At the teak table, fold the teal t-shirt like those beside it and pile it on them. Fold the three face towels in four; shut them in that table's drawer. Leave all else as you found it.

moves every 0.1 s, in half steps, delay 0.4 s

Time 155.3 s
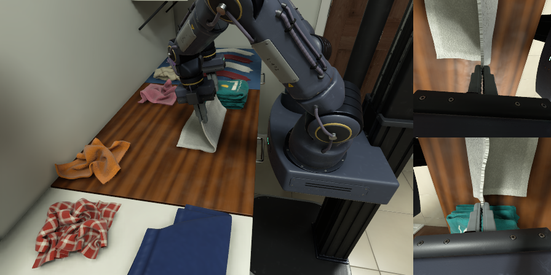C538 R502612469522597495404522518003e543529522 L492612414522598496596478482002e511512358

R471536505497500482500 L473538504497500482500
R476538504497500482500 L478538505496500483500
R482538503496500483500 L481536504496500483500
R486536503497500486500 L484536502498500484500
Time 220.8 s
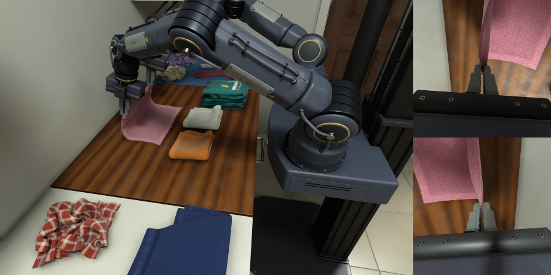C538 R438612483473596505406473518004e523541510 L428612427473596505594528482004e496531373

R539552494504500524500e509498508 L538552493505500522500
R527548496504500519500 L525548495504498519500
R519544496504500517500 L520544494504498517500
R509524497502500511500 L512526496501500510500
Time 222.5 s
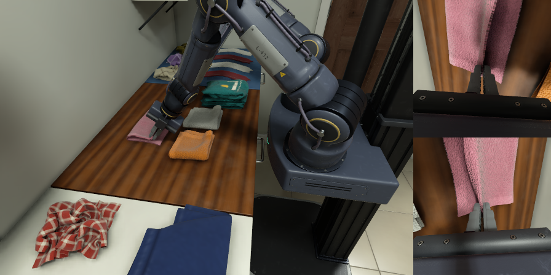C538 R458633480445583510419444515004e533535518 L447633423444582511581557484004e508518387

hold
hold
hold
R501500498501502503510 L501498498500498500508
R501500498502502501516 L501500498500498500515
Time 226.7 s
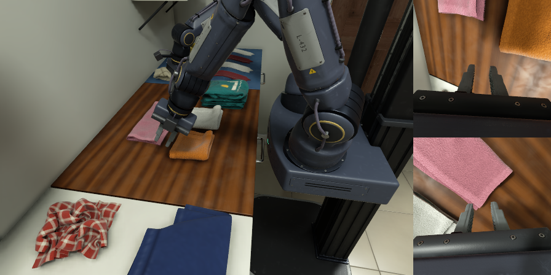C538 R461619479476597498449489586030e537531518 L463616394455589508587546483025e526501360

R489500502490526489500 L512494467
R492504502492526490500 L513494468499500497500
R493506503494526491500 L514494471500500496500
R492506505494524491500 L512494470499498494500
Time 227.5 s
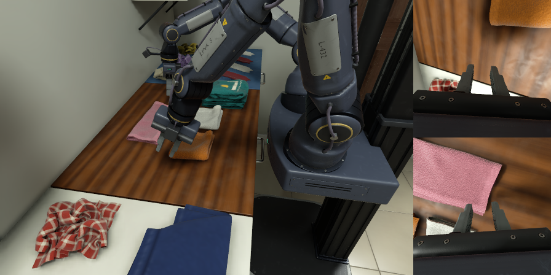C538 R455620481489599489488509599033e531537517 L467614379461592508590540483028e532500347

R494508501494518494500 L513498480499500497500
R496508502494518494500 L512496482499500497500
R496506502496516495500 L511498483499500497500
R500502500498508496500 L508498488499500497500
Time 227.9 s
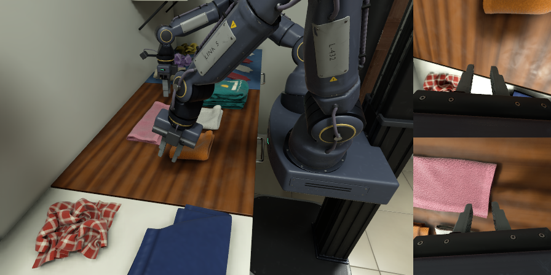C538 R453622481494599486505514599033e528541516 L470613374464593507591537483028e536500343

hold
hold
hold
hold
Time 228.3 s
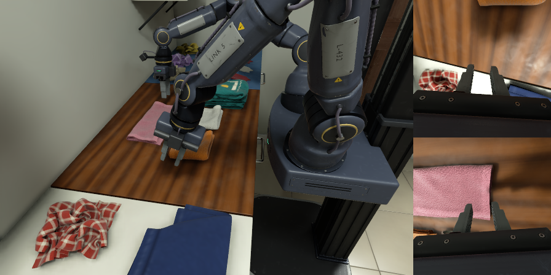C538 R452623482497598483518517597033e526543515 L472613370466594507592535482028e539499341

hold
L502498501
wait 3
R499526497499502502503
R498552496497502501504
R498562499497500501500
R500554500
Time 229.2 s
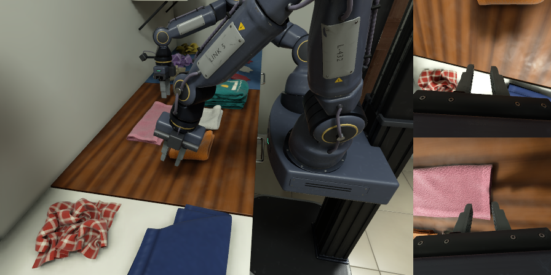C538 R452623482497598483518517597033e525544515 L472613370466594506592534483028e539499341

R503534499
R501510498
hold
R500506500498500499494
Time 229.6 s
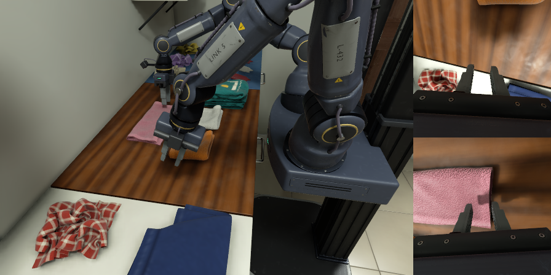C538 R451632481497598481518519596034e523548515 L472613370466594506592534483028e539499341

hold
hold
hold
R500504496499500502493
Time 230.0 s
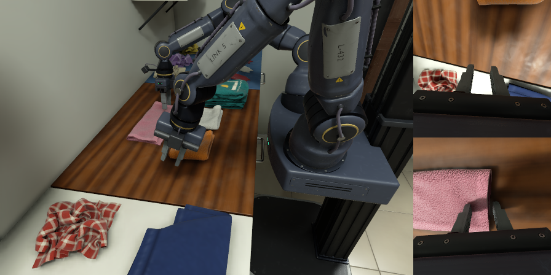C538 R451636481496598482518519597037e523550515 L473612370466594507592534483028e539499341

R500504493
R501502491499498502493
R500502488
R500502493498500499495
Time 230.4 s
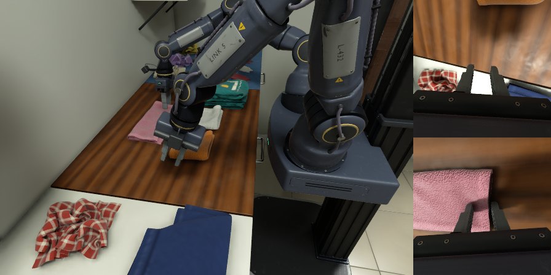C538 R451636482497598482519519596031e523550515 L472613370466594506592534483028e539499341

R501502491
R502502494500500500496
R501502491
R502502494500500500495
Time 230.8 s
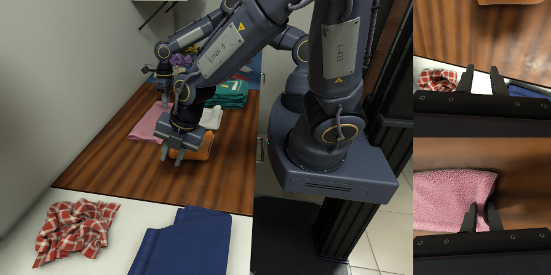C538 R451637480496598481518519597018e522550515 L472613370466594506592534483028e539499341

R501504491500500500495
Re496510500
R503502492
R502502494
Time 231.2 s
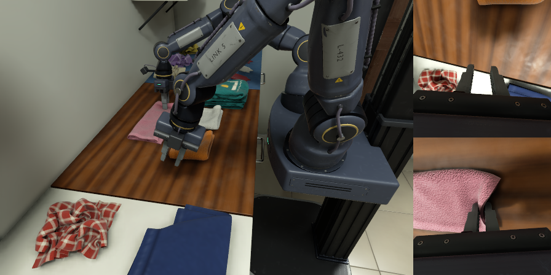C538 R451637479496598481518520596009e522550514 L472612370466594506592534483028e539499341

hold
hold
R502480494503500499500
R500456488508500498500
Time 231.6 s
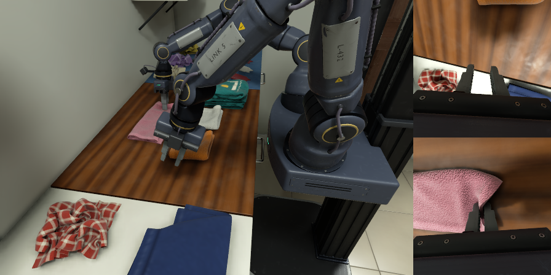C538 R450637478496598481518519596006e522551514 L472612370466594506592534483028e539499341

R499442480513500499500
R496436473514500500500
R493438462518500502500
R489440450521502504500
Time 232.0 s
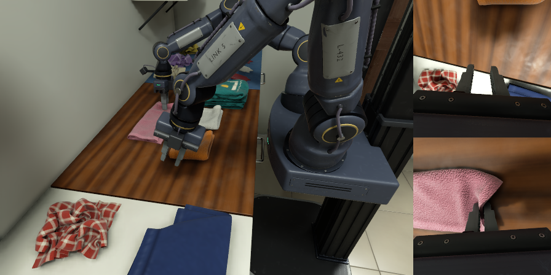C538 R450635477497598482518519597006e521550513 L472613370467594506592534483028e539499341

R488448438524502504500e477476433
R488456430527500503500
R486474422528500501500
R484492421528500501500
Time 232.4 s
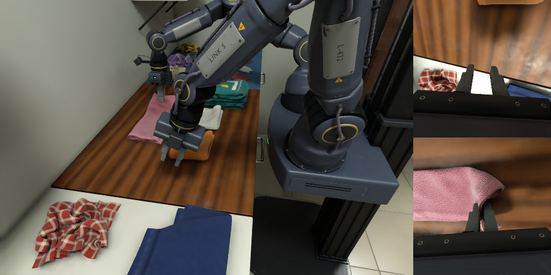C538 R449622471497600493518508598006e520541505 L472612370466594506592534483028e539499341

R484506421525500502500
R487516425524500504500
R487530432523500505500
R488540438521500504500
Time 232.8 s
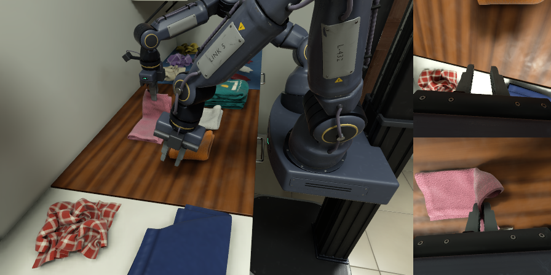C538 R446613456495599512519490598006e515537488 L472612370466594506592534483028e539499341

R490546446517500504500
R493546452516500505500
R493544462514500504500
R494536472512500503500
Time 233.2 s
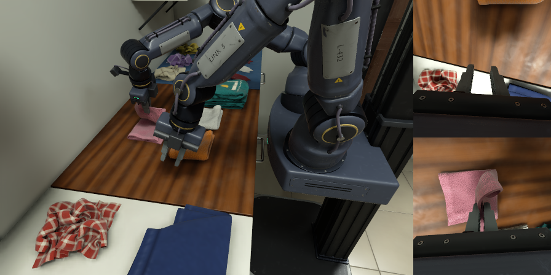C538 R442617439493595530519472594006e509542466 L472613370466594506592534483028e539499341

R497522486508500503500
hold
hold
R503498502
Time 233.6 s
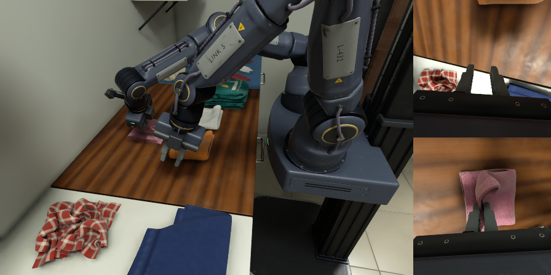C538 R440627428490591541521461590006e507554449 L472613369466594507592534483028e539499341

hold
hold
hold
R504498505
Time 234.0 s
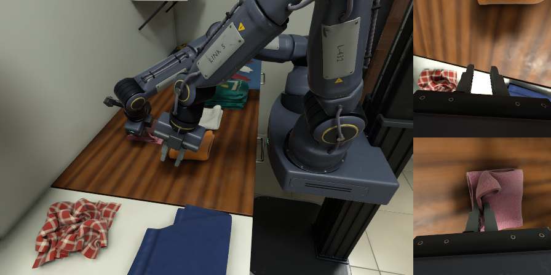C538 R439630426489589544521458588006e507558444 L472613370466594507592534483028e539499341

hold
hold
hold
hold
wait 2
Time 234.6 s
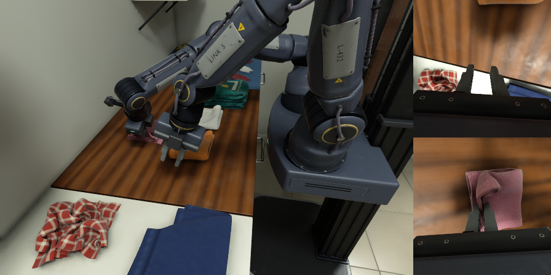C538 R439630426489589544521459589006e507557445 L472613370466594507592534483028e539499341

hold
hold
hold
hold
hold
hold
R502498501
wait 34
R503504502503500499500
R502510504504500498510
R502506504503500499509
hold
hold
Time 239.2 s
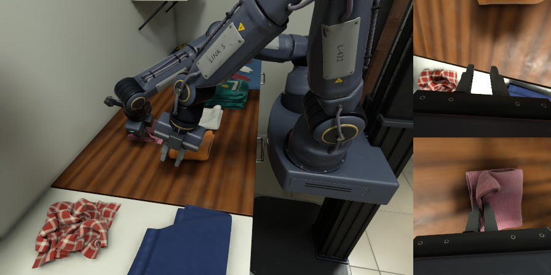C538 R439631426489589544521458588006e507557445 L472613370466594507592534483028e539499341

hold
hold
R503498499500500500507
hold
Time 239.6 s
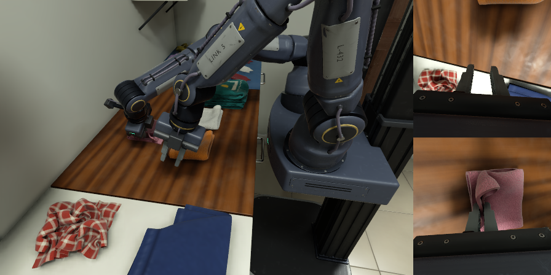C538 R439632427490588546521457588011e507559444 L472613370466594507592534483028e539499341

R503498499
R502496494
R499496487
R499494480
R498490477
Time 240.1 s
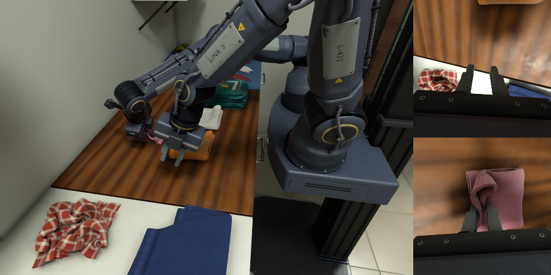C538 R439632426490588546521457588015e507559443 L472613370467594507592534483028e539499341

R496486476
R499478476500500500503
R503464481
R507454485
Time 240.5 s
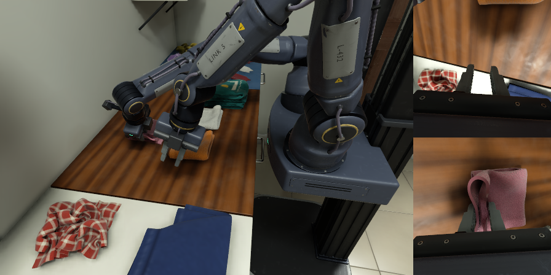C538 R439631424490588546521457588022e507561440 L472613370467594507592534483028e539499341

R506466494
hold
hold
hold
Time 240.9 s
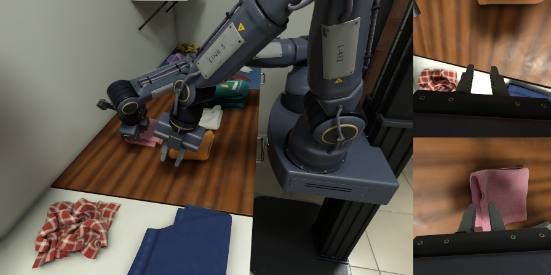C538 R438627418490588546521457588022e510565433 L472613369467594507592534483028e539499341

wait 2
R505492510493500500500
R508486522486500500504e484446568
R507480530478500500500
R507480530477498499508
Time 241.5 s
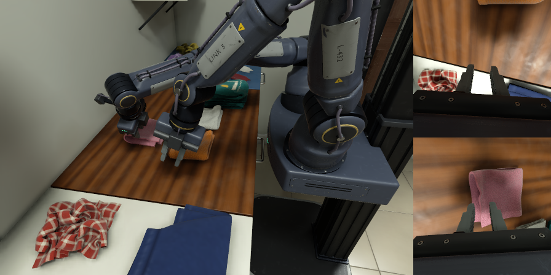C538 R438623417490588546521457588025e510564432 L472613370467594507592534483028e539499341

R508482531475498498500
R511486535473500497510
R509492537472500499500
R509496537472498499504
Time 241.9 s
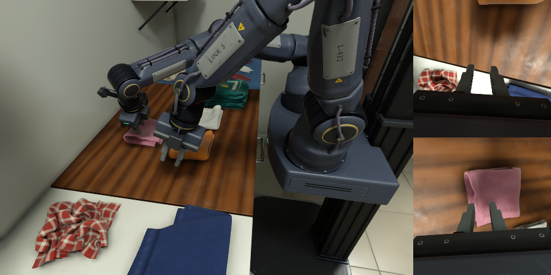C538 R439620421490592537520465591025e508554445 L472613370466594507592534483028e539499341

R510498540471498498500
R509498541469500499504
R507498540469500499500
R508498539471498498503
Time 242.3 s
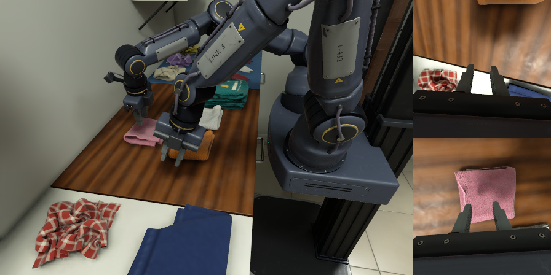C538 R441618428491598518519484597036e508545463 L472613370467594507592534483028e539499341

R508498536472498499500
R506500532471500500500
R506506528471500500500
R505512525473498502504e513532558
